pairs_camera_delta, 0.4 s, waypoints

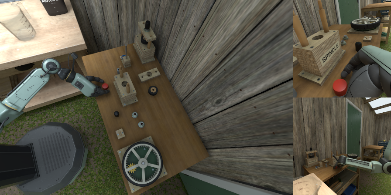R -243 -65 803, 49 -4 87, 53 80 -26, 32, tips 19 21 148, 19 92 151, 8 52 89, -13 48 80. Camera 1563, 11 -37 -92

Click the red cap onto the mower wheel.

position x=-1 y=+0 z=+0 grip=-8 thumb thumb_x=+0 thumb_y=+5 thumb_z=+0 index index_x=+0 index_y=-7 index_z=-1 middle middle_x=+0 middle_y=+0 middle_z=+1 ring ring_x=+0 ring_y=+0 ring_z=+0
